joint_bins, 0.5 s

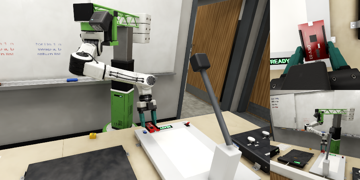R joints -24 84 -104 101 -121 73 -97, 496 484 118, 24 28 -93, 77 -64 0, 59. Torso joints 556. Camera 1215 711 569, -86 -38 -33, -42 91 4

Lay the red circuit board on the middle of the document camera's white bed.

75 115 143 31 140 114 85 146 129
